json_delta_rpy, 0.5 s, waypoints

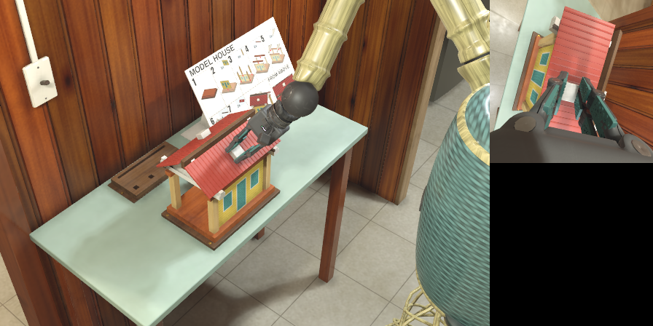R 670 -66 245, 61 15 -78, 79 -23 57, 23. Camera 168 1061 1302, 30 -68 -67, -92 -40 0

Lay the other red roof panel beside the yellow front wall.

{"arm": {"position": {"x": 0.3, "y": 0.2, "z": -0.8}, "rotation": {"roll": -0.3, "pitch": 0.1, "yaw": -0.6}, "grip": 0.35}}
